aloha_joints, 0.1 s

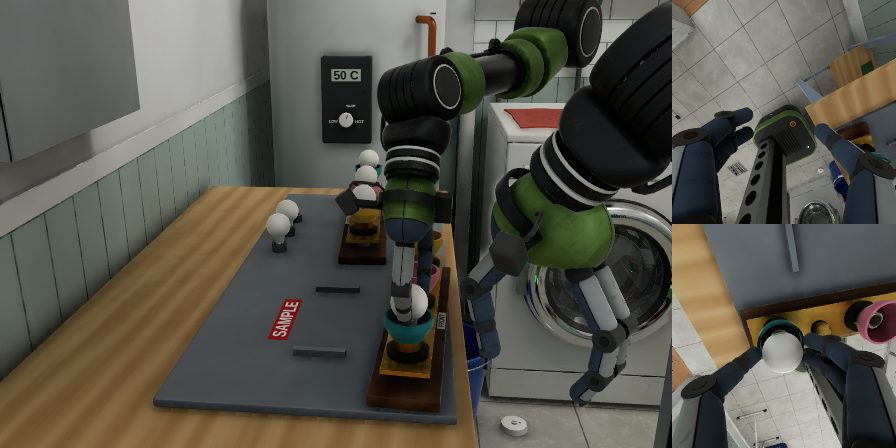R joints -55 22 66 17 -59 148, 383 248 128, -1 -12 -99, -13 -98 12, 46, tips 0 -33 145, 12 29 146, -12 30 146. L joints 66 -7 111 42 -108 91, 277 485 190, 0 0 -100, 81 -59 0, 67, tips 0 43 145, 12 -42 147, -12 -41 147. Torso joints 760. Base. Camera 373 971 470, 12 -94 -33, -99 -13 -1
[1.144, -0.118, 1.942, 0.726, -1.891, 1.582, 0.53, 0.000, 0.043, 0.145, 0.012, -0.042, 0.147, -0.012, -0.041, 0.147, -0.963, 0.382, 1.155, 0.294, -1.025, 2.579, 0.36, 0.000, -0.033, 0.145, 0.012, 0.029, 0.146, -0.012, 0.030, 0.146, 0.760, 0.000, 0.000, 0.000]

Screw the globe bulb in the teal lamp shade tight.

[1.144, -0.118, 1.942, 0.726, -1.891, 1.581, 0.54, 0.000, 0.043, 0.145, 0.012, -0.042, 0.147, -0.012, -0.042, 0.147, -0.928, 0.433, 1.076, 0.531, -1.225, 1.998, 0.40, 0.000, -0.034, 0.145, 0.012, 0.033, 0.146, -0.012, 0.032, 0.146, 0.760, 0.000, 0.000, 0.000]
